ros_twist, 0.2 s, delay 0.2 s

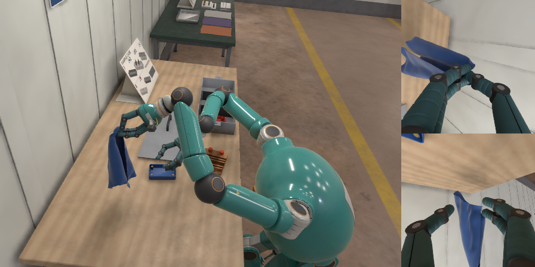R 557 -57 181, 69 49 -53, -59 81 -2, 49, tips 0 -34 146, 12 33 147, -12 33 147. L 683 78 421, 82 11 -56, 54 11 83, 0, tips 0 2 144, 12 -3 148, -12 -3 146. Base. Camera 440 984 1087, -2 -81 -58, -100 -4 8

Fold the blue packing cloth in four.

right_twist: {linear: {x: 0.014, y: 0.094, z: -0.002}, angular: {x: 0.08, y: -0.14, z: -0.35}}
right_gripper: {position: 0.049}
right_thumb: {thumb_x: 0.000, thumb_y: 0.000, thumb_z: 0.000}
right_index: {index_x: 0.000, index_y: 0.000, index_z: 0.000}
right_middle: {middle_x: 0.000, middle_y: 0.000, middle_z: 0.000}
left_twist: {linear: {x: -0.007, y: 0.034, z: -0.015}, angular: {x: 0.00, y: 0.00, z: 0.42}}
left_gripper: {position: 0.000}
left_thumb: {thumb_x: 0.000, thumb_y: 0.000, thumb_z: 0.000}
left_index: {index_x: 0.000, index_y: 0.000, index_z: 0.000}
left_middle: {middle_x: 0.000, middle_y: 0.000, middle_z: 0.000}
cmd_vel: {linear: {x: 0.000, y: 0.000}, angular: {z: 0.00}}
